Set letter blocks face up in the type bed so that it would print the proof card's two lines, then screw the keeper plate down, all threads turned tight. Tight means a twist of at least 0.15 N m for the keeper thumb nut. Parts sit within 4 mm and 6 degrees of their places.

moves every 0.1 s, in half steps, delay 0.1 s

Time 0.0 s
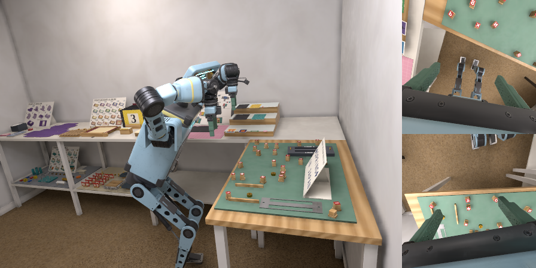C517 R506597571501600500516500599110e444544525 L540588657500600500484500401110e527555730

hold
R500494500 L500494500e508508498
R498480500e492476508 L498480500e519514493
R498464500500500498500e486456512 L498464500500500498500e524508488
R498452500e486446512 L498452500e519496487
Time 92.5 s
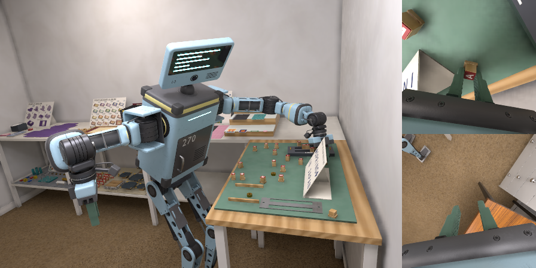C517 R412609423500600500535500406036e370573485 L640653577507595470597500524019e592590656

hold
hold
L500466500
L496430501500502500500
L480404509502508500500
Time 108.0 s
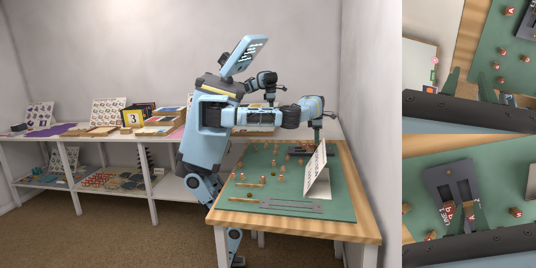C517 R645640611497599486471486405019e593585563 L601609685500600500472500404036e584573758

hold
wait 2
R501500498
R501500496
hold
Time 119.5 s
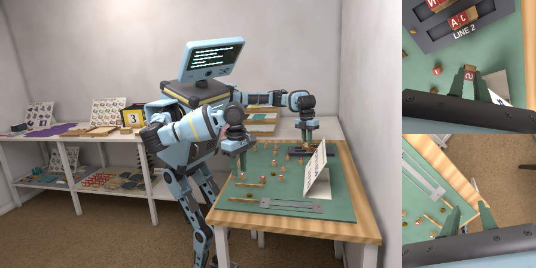C517 R523609475500600500426500433036e451572494 L626633597499600494574497432019e612586676

L535506551498398509500
L539506550498398509500
L543506547498398509500e496496540
L546506544499396511500
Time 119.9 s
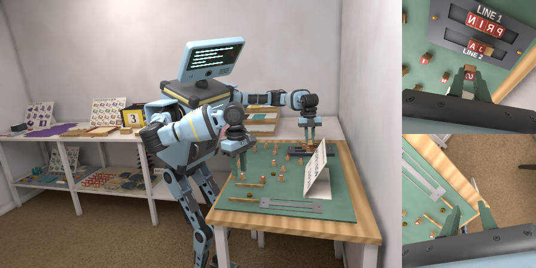C517 R523609475500600500426500433036e451572494 L635635608498600491600502504019e611587686

L548506542499398511500
L548508542499400511500
L551508539499400511500
L551512537497404513500
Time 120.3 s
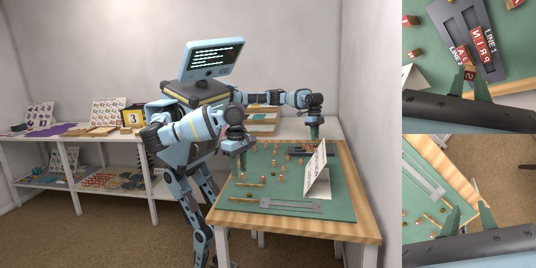C517 R523609475500600500426500433036e451572494 L645636617498599488568510572019e610587691

L540514529499422511500
L530514519500446508500
L515512511501470504500
L505506503500488500500
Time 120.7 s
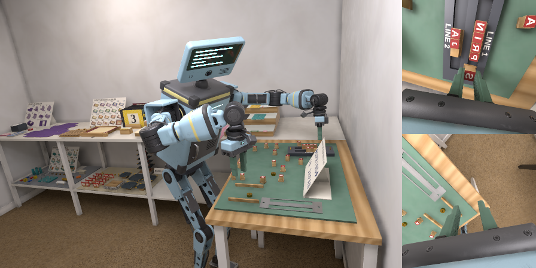C517 R523609475500600500426500433036e451572494 L652639622497599487530514594019e610588692

L502500500
L500498500500500500500
hold
L500500500
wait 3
L502500501
hold
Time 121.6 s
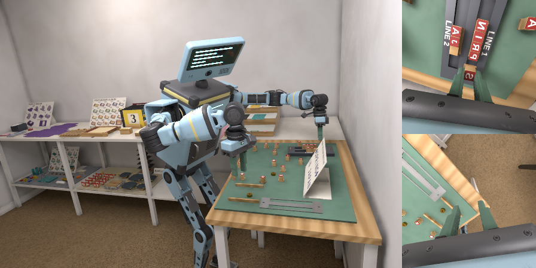C517 R523609475500600500426500433036e451572494 L652639622498599487529513595019e610588693

L500500500
hold
hold
L500512500
L498522500499498502500
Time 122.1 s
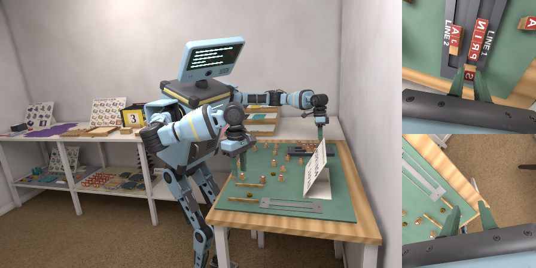C517 R523609475500600500426500433036e451572494 L653640622498599486529514595019e609589693

L498530500
L500534500500500500500
L500532500
L500524500
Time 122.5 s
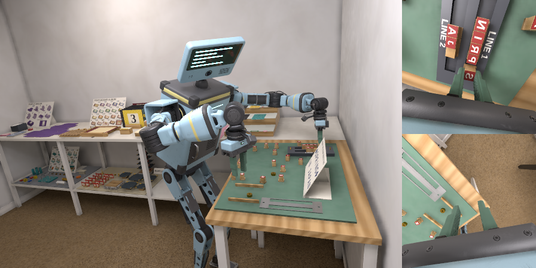C517 R523609475500600500426500433036e451572494 L652646622497599486528514595019e609591692

L501514504
L501506506502500500500
L499504504510500498500
L497508503519500495500
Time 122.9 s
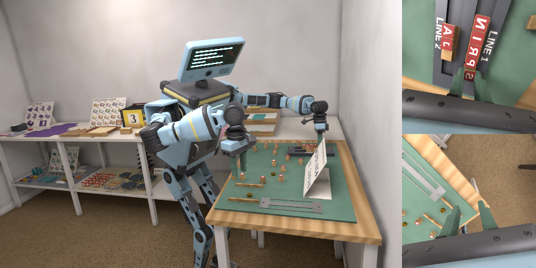C517 R523609475500600500426500433036e451572494 L652649622497599487529513595019e609592692

L494510501521500495500
L497508503515498494500
L499506502
hold
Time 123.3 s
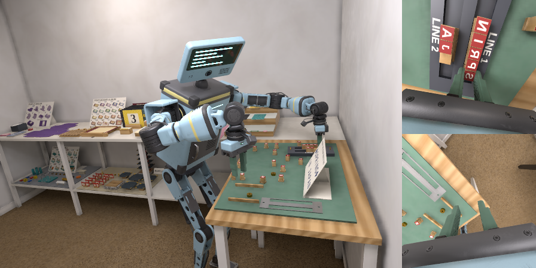C517 R523609475500600500426500433036e451572494 L652650622502600499528500596019e610592688

hold
L499506502502500501512
hold
L500504502
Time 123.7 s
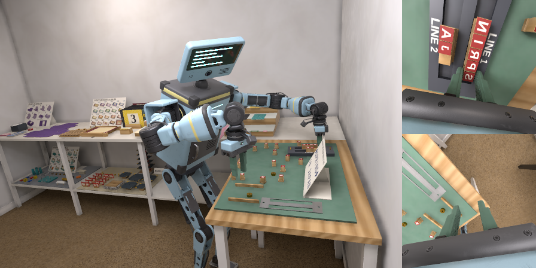C517 R523609475500600500426500433036e451572494 L651651623501600500528500596031e610592688

hold
L500498500
L500496498
L500478498
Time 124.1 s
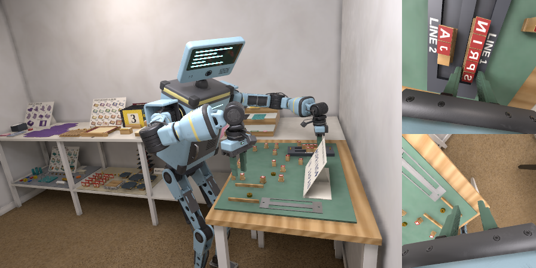C517 R523609475500600500426500433036e451572494 L651651623501600500528500596031e610592688

L498444499e503472505
L474430494500506500505
L432442484500512500500
L399466476500516502500
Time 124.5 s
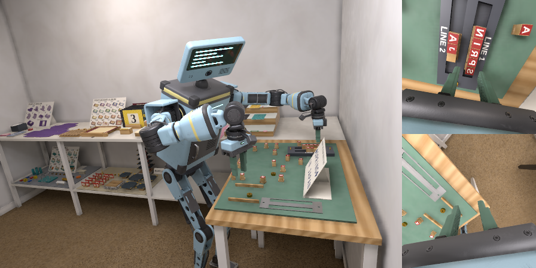C517 R523609475500600500426500433036e451572494 L645638621502600500532500595036e610587690

L382486472500520502500
L375500472500522502500
L372502468500522502500
L372502468500520502500
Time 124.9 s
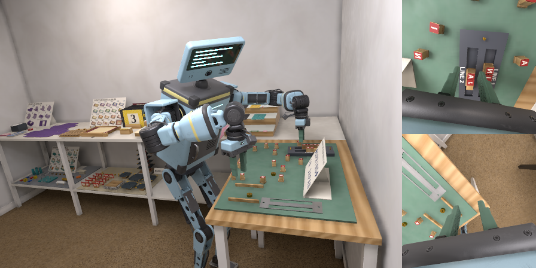C517 R523609475500600500426500433036e451572494 L618636614501600499547500588036e610588691

L372502468500520502500e506506467
L372502468500522502500
L375500470500522502500
L373500470500522502500
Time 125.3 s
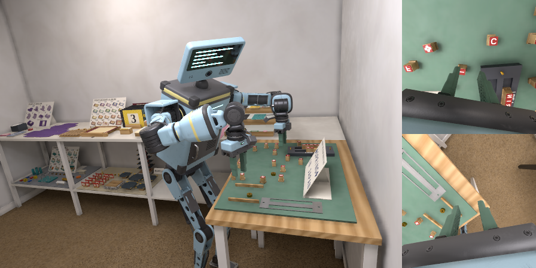C517 R523609475500600500426500433036e451573494 L590636608501600499560500580036e611590682

L373502470500520502500
L374502468500520502500
L372502468500522502500
L375506470500522502500e476510387
